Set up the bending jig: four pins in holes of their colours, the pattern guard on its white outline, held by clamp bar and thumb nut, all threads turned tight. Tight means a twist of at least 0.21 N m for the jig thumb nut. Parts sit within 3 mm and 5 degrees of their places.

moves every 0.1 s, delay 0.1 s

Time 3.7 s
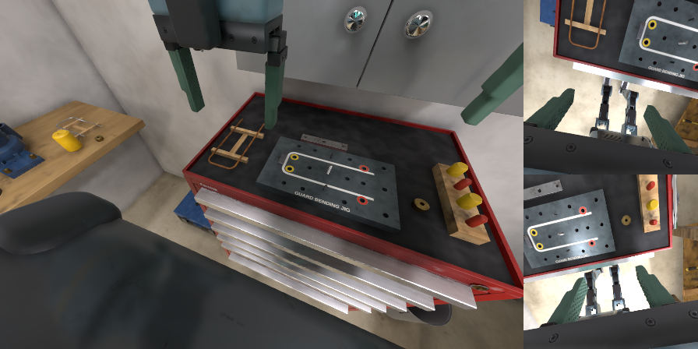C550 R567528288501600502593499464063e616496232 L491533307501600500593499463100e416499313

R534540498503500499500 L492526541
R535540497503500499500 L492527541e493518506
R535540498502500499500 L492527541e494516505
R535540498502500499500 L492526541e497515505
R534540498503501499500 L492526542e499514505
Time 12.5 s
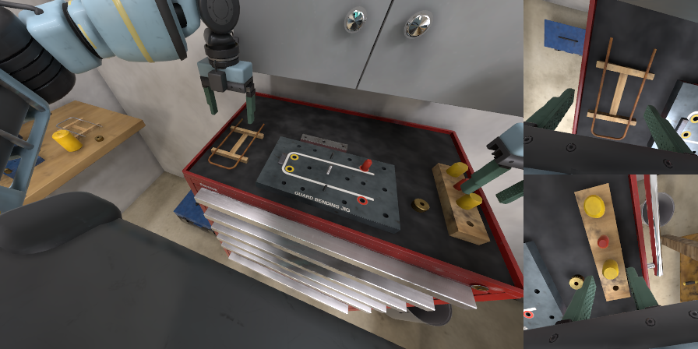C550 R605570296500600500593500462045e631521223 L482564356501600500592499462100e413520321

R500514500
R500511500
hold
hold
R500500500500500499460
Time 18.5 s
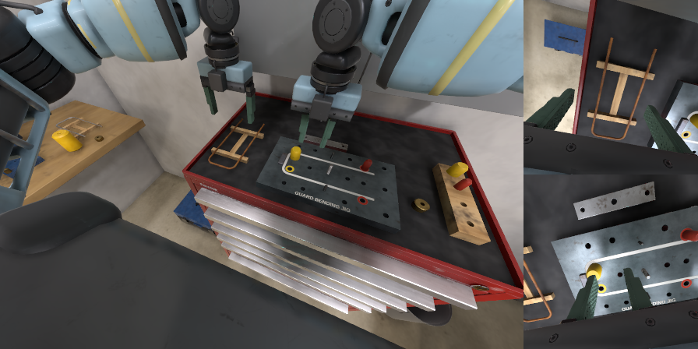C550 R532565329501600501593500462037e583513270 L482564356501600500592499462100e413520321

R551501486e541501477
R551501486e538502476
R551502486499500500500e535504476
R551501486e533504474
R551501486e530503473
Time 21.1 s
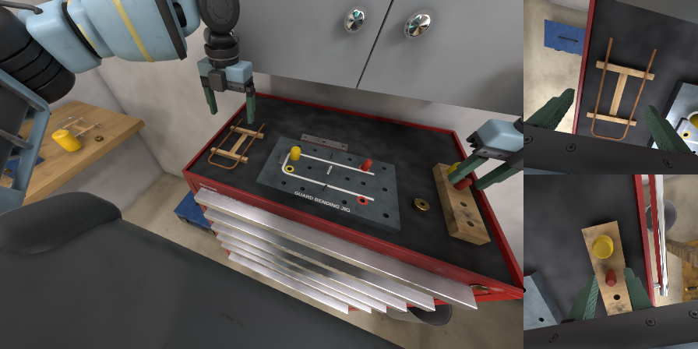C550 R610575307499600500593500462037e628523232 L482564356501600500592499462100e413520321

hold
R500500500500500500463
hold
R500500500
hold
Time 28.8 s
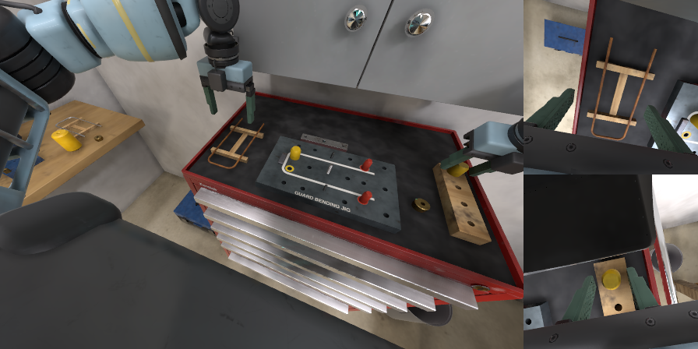C550 R614575318513593533593500463045e631524226 L482564356501600500592499462100e413520321

R500500500500500500460
R500500500500500500463
hold
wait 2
R500494500
R500488500
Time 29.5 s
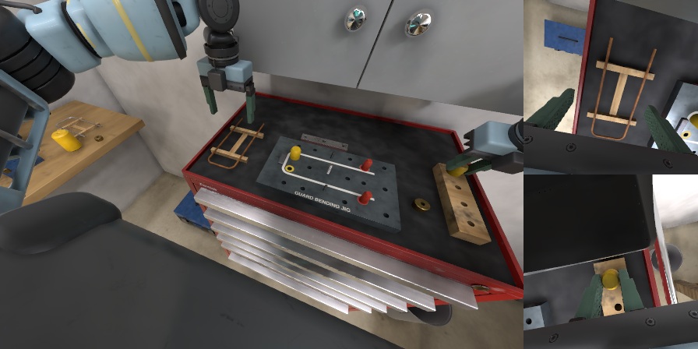C550 R614575318513593533593500462024e631524226 L482564356501600500592499462100e413520321

R500480500
R497477500
R482480501
R465486502e492487511
R454492502e489486516
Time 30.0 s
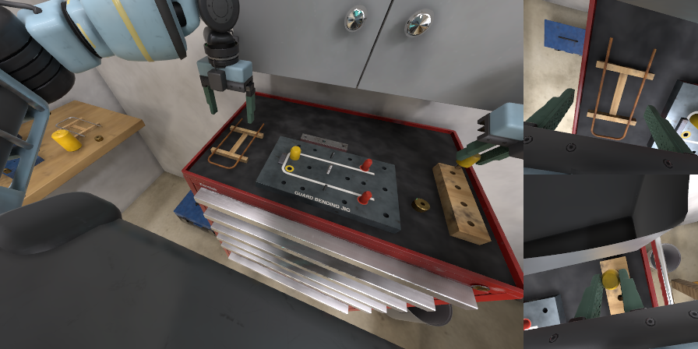C550 R611566318513594533593500463024e629520227 L482564356501600500592499462100e413520321

R449496502
R447498502
R448497502
R448497502e480489525
R448497502e477487525
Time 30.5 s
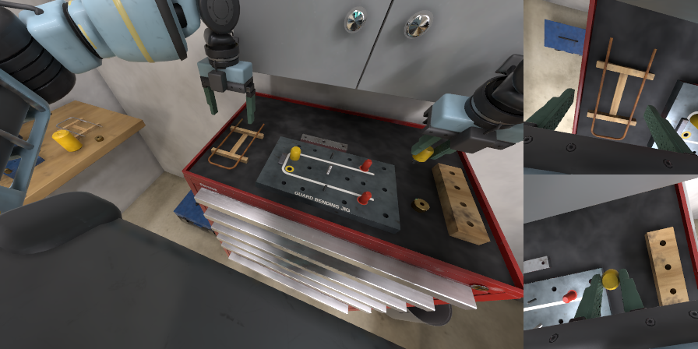C550 R584563319514593533593500462024e622515238 L482564356501600500592499462100e413520321

R448497502e475489526
R448498502e473491526
R448497502e469489526
R448497502
R448496502
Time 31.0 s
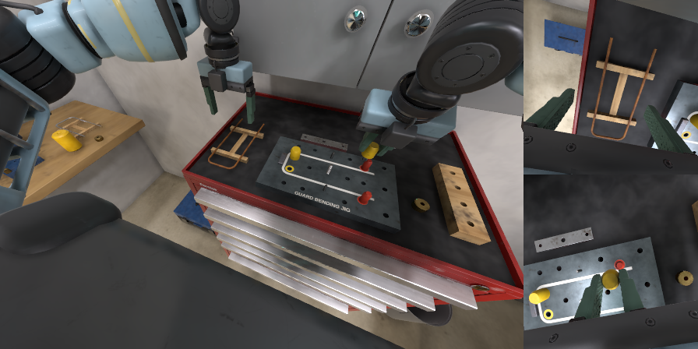C550 R556562320514594533593500462024e608509252 L482564356501600500592499462100e413520321

R449498502
R448497502e461493521
R449499502e460494519
R454507501e464500517
R463517501e470506515
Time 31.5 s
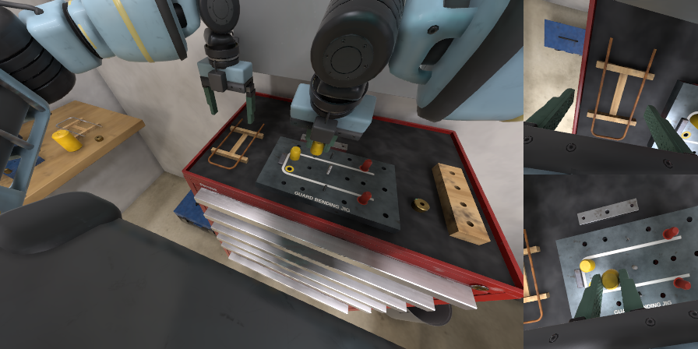C550 R527561321514594533593500462024e587505265 L482564356501600500592499462100e413520321

R480519501e483508510
R493515501e494506505
R500510500
R501506499 L500500500
hold
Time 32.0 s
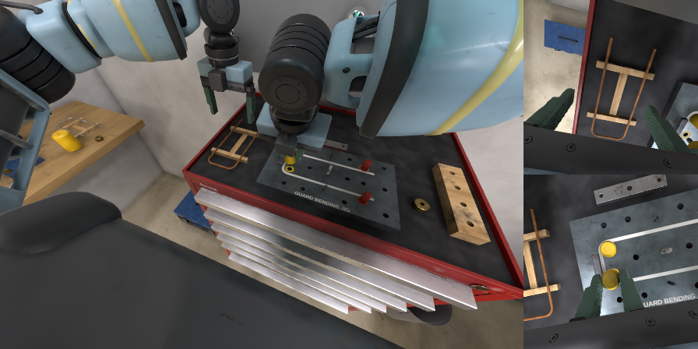C550 R517569321513594533593500462024e579508270 L482564356501600500592499462100e413520321

R500500500
hold
hold
R501502500
R502505501
R501509501
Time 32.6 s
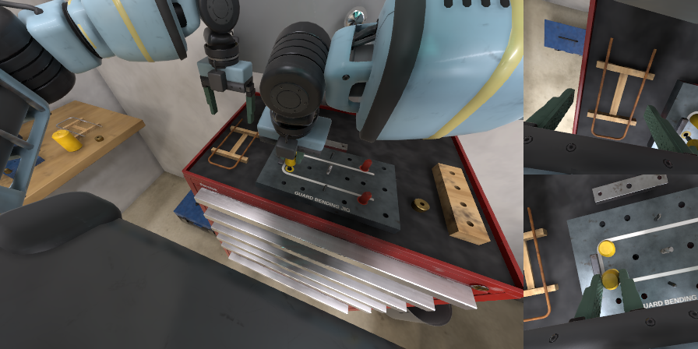C550 R517570321513594533593500462024e579509270 L482564356501600500592499462100e413520321

R500511500
R500512499
R500512500
R500507500
hold
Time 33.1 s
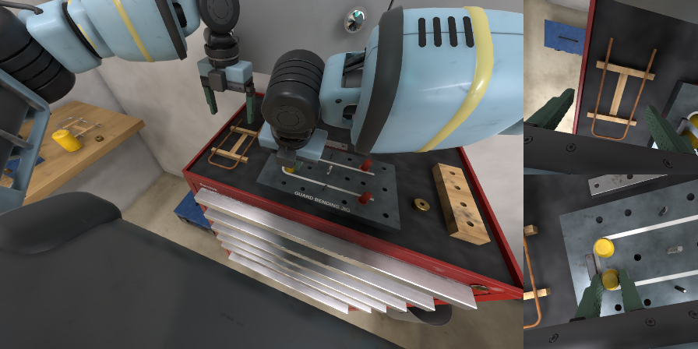C550 R518576322513594533593500462024e580512271 L482564356501600500592499462100e413520321

hold
R500502500500500500513
hold
hold
hold
hold
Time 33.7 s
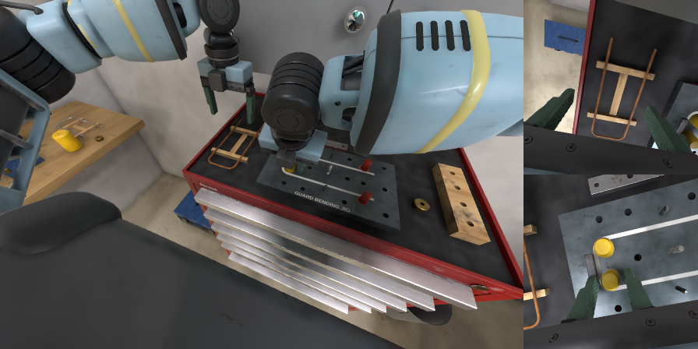C550 R518576322513593533593500462037e580512271 L482564356501600500592499462100e413520321

hold
R500490500 L502504500
R502480499 L505508500
R511473496 L509514499
R521473492e518484486 L511518499
R534482488e530487481 L510516500
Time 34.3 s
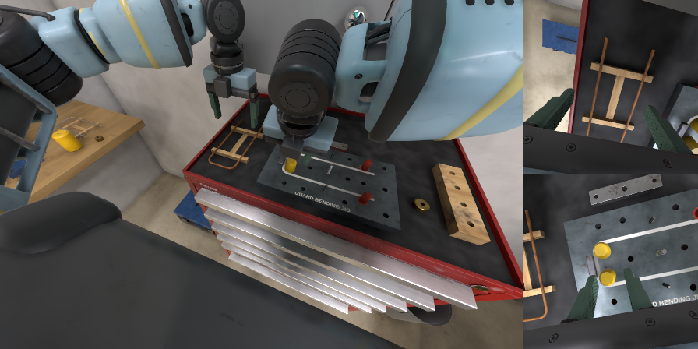C550 R521568320513593533593500462037e582509269 L485569356501600500592499462100e415522322

R542493484 L507510500
R546499483 L504505500
R546500483
R546499483e539502470
R546499483e536502468
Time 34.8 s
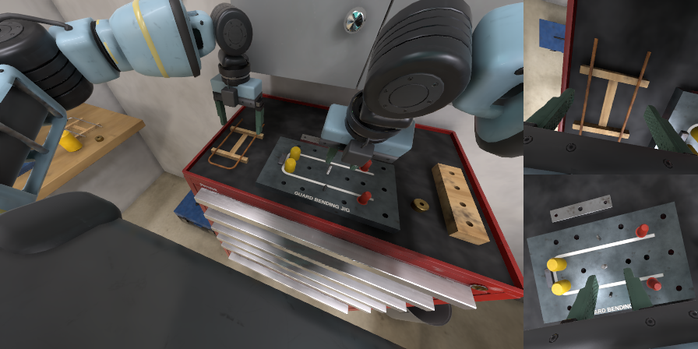C550 R544564312513593533593500463037e602507257 L487573356501600500592499462100e417524323

R545499482e534505467
R546498483e533506464
R546499483
R545499483
R545499483
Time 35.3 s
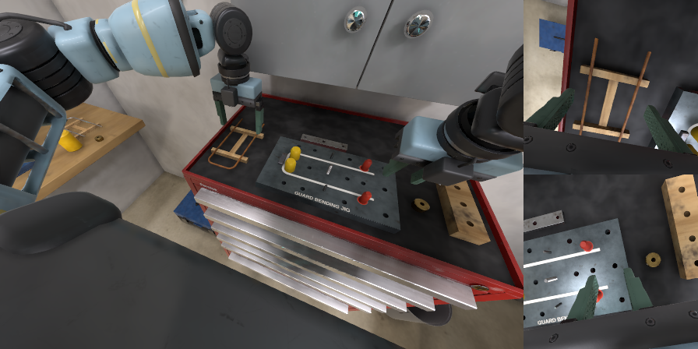C550 R569564302513593533593500463037e621510237 L487573356501600500592499462100e417524323

R546499483
R545499483e519512460
R541499484e514509463
R530499489
R519499493
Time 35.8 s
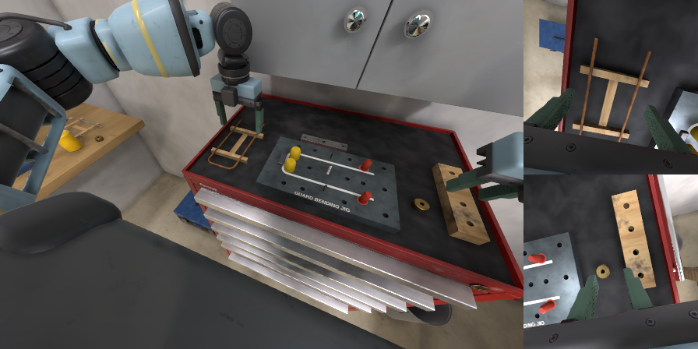C550 R592563293513593533593500463037e632517216 L487573356501600500592499462100e417524323

R509499497
hold
hold
L500508500
L501515500499499500500e501504501
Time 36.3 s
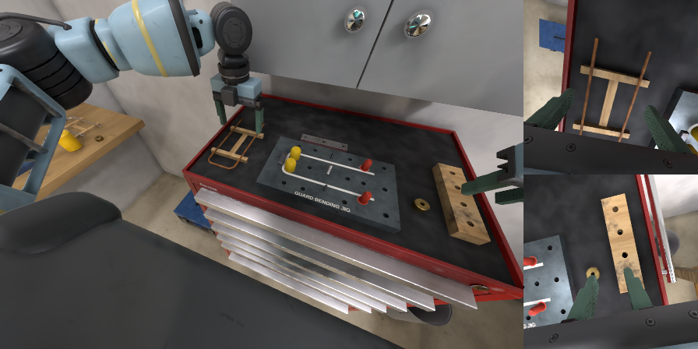C550 R596563292513593533593500462037e634519211 L487573356501600500592499462100e417524323

L500518499e500504501
L500515500500500500500
L500510500
hold
hold
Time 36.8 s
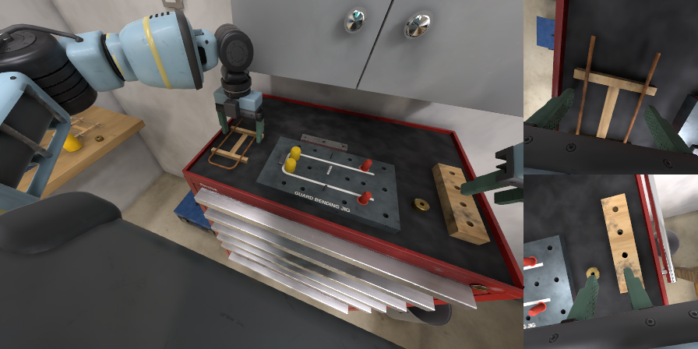C550 R596563292513593533593500462037e634519211 L487580356501600500593499462100e417526323

L500500500500500500470
hold
hold
hold
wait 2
L500492500
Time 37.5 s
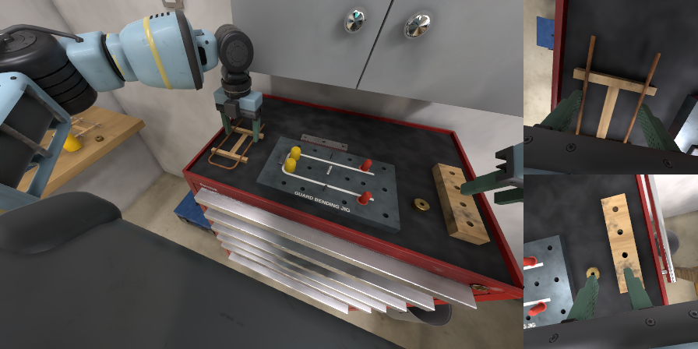C550 R596563292513593533593500462037e634519212 L487580356501600500593499463080e417526323

L501483499500501500500
L506473496500504500500
L512469493500509500500
L518478489500514500500
L523491486500517500500
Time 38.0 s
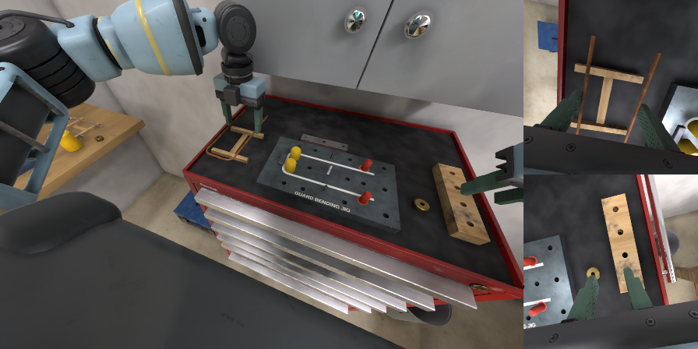C550 R596563292513593533593500462037e634519212 L490570354501600500590499456080e419522323

L525498484500518500500e518494502
L525500484500518500500
L525500484500518500500
L525501484500518500500
L524501484500518500500
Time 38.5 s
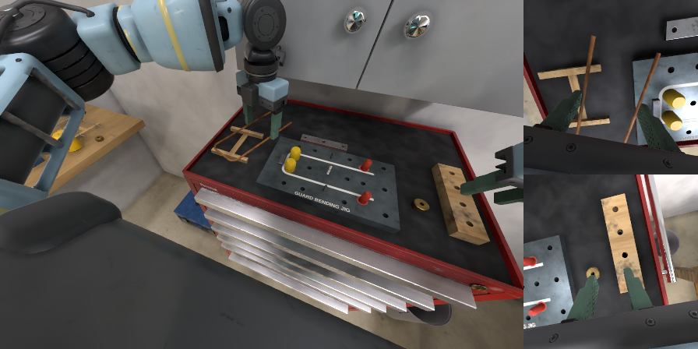C550 R596563292513593533593500462037e634519212 L503568346501600500570499429080e429520324

L524501484500519500500
L525501484500518500500
L525501484499518500500
L525500484499518500500e523499499
L525500484500518499500e521497498
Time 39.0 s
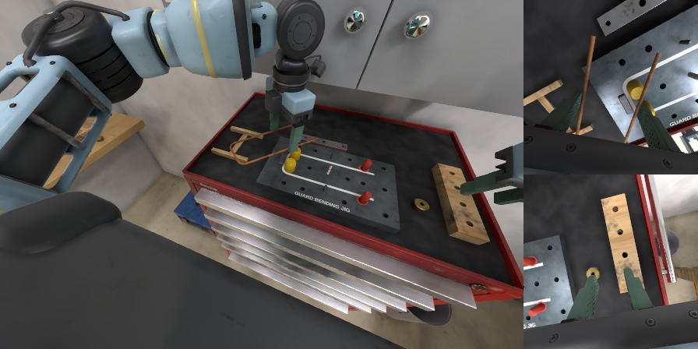C550 R596563292513593533593500462037e634519212 L516569337500600500542499409080e440521325

L524500484501518499500
L524500484500519500500
L525501485500519500500
L525501485500518500500
L525500484500518500500
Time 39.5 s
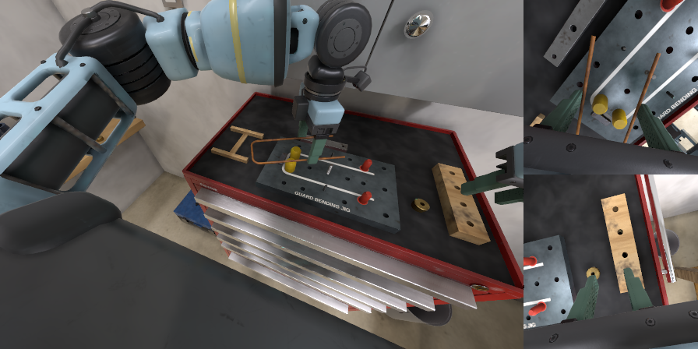C550 R596563292513593533593500462037e634519212 L530569328500600500507500400080e453521323

L525500483500518500500
L524501484500518500500e524497492
L524500485500518500500e522499492
L521498487500515500500e521500492
L516498489500512500500
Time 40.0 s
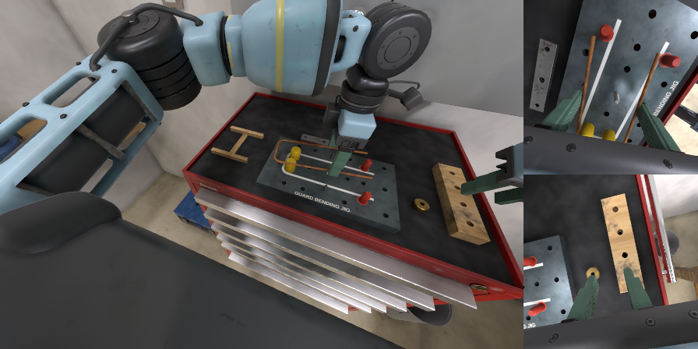C550 R596563292513593533593500462037e634519212 L543569320500600500473500404080e466521320

L508499494
L502501498
L500502500500500500500
hold
hold
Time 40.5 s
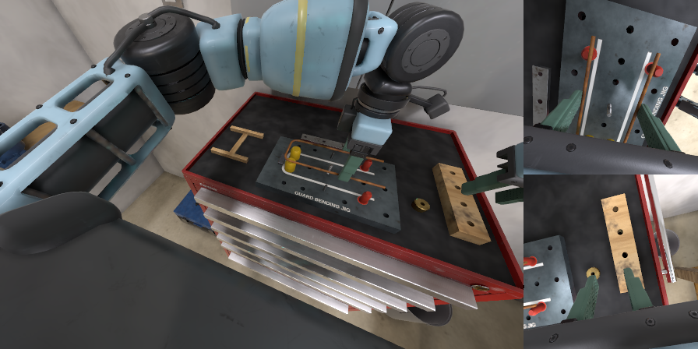C550 R596562292513593533593500462037e634518211 L547569316500600500463500407080e470522318

L498504499
L497508498
L498509498
L499509499
L500511500
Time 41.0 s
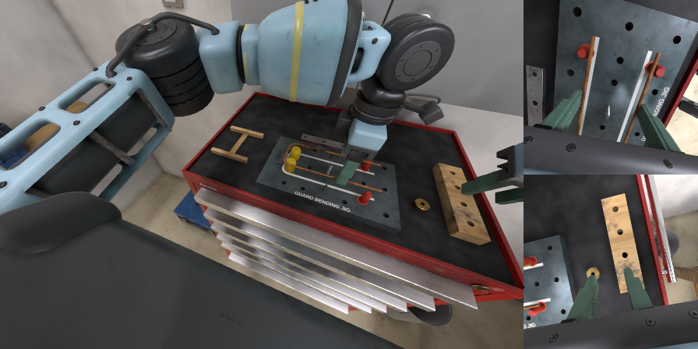C550 R596562292513593533593500462037e634518211 L547571316500600500463500407080e470523318

L501513500501501500500
L501512499
L501510499500500500500
L501505500
hold
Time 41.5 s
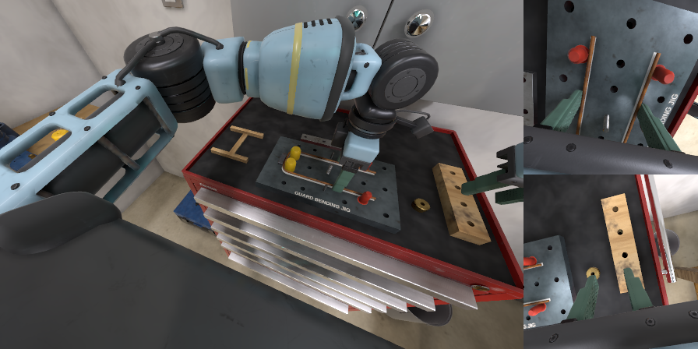C550 R596562292513593533593500462037e634518211 L547578316500600500462500407080e470526319

hold
L500501500500500500513
hold
hold
hold
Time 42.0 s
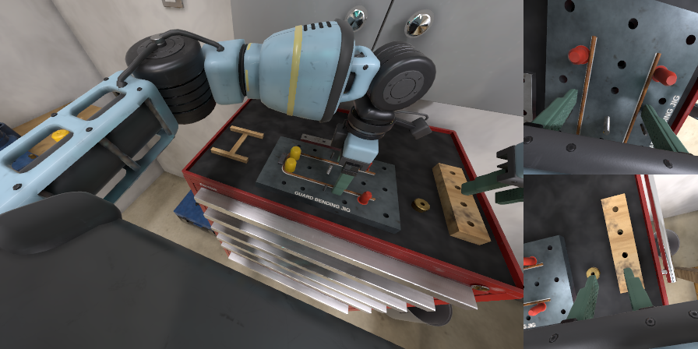C550 R596562292513593533593500462037e634518211 L547578316500600500463500407093e470527319

hold
hold
L500493500
L500485501500500499500
L498478506500498494500e486488503
L495478511500496489500
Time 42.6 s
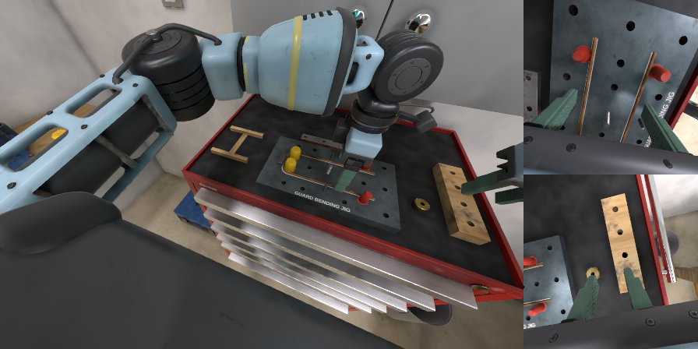C550 R596562292513593533593500462037e634518211 L547574316502600500463501407093e469525319

L493484514500495486500
L493493515500494484460
L493499516501494483460
L493500516500494483460
L493501516500494483466
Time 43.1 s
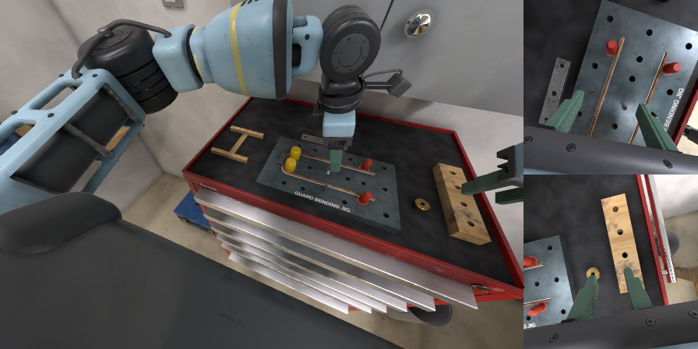C550 R596562292513593533593500462037e634518211 L543568324530595502474511404068e452526324

L493501516500494483500
L493500516500494483500e463513502
L493500516500495483500
L492500517500495483500
L493502518500494484500
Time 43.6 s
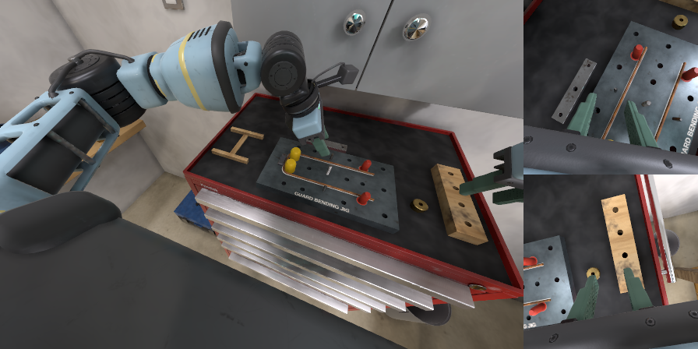C550 R596564292513593533593500462037e634519212 L540569333558581507489516402042e433535327

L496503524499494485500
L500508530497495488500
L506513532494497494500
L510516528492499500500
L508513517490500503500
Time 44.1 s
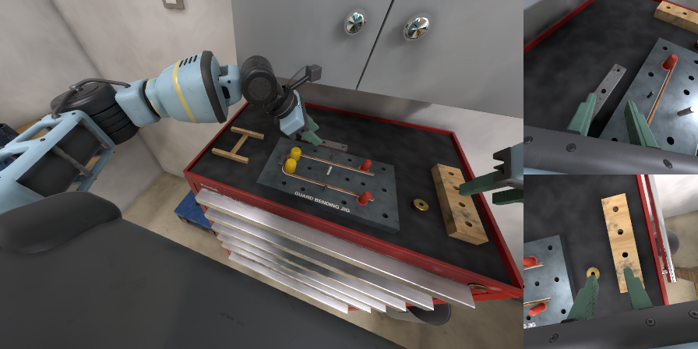C550 R596563292513593533593500462037e634519212 L540573348572569508501511401042e424545326

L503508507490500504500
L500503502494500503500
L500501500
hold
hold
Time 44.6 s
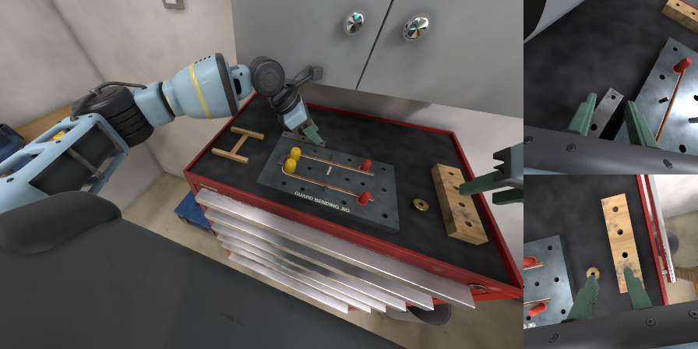C550 R596563292513593533593500462037e634519212 L541576351569572500500500400042e431547327

hold
hold
L500496499505500498500
L499491497510500496500e488494500
L494481491511500496500e482489499
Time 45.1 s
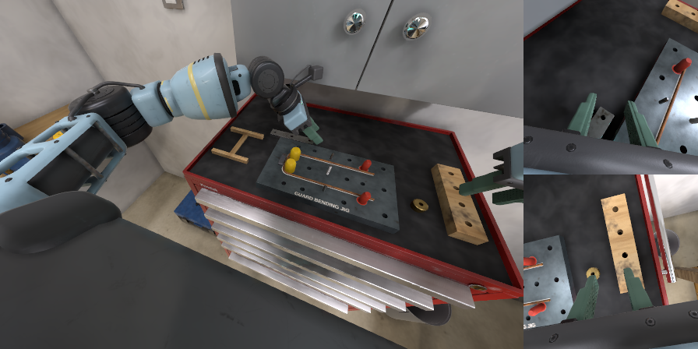C550 R596563292513593533593500462037e634519212 L541575351570571504500505400042e430547326

L488473486510501496500e477487497
L473478488507504497500
L458494494503507500496
L454507505500509502500
L461515515498509503500
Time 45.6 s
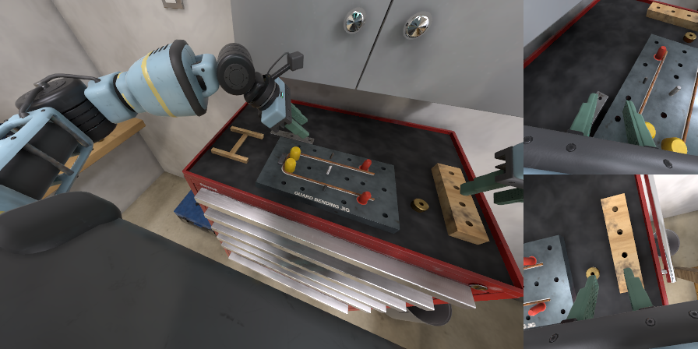C550 R596563292513593533593500462037e634519212 L527566346574567508494518402038e415543324

L483519524494506503500
L502519528491502503500
L509515520490500504500
L505509509490500505500
L501504502493500503500
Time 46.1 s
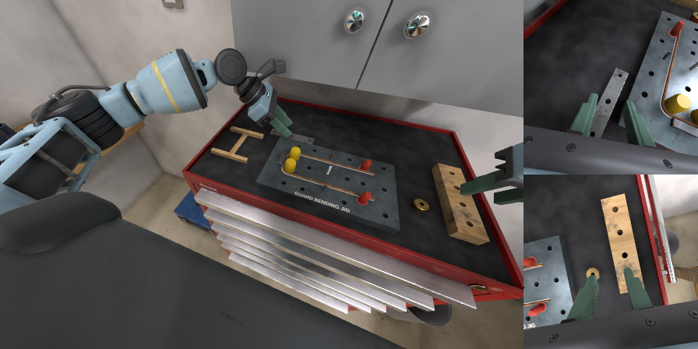C550 R596563292513593533593500462037e634519211 L522575357570571493486504401038e415548324

hold
hold
L500500500
L500501500
L503505501e502498501
L506510501500500501500
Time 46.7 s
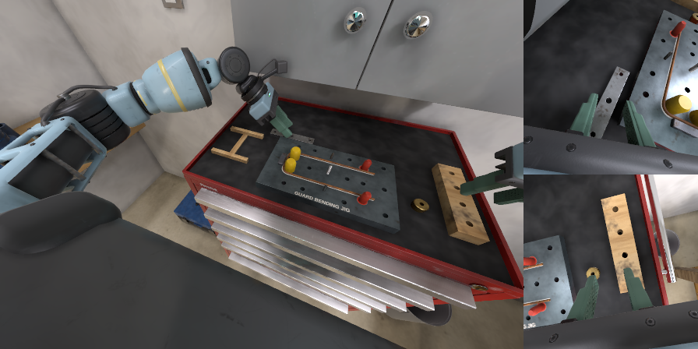C550 R596563292513593533593500462037e634519212 L522576358569572490486500401038e418548324

L509512500
L512516499
L512517499
L512517499501499500462
hold
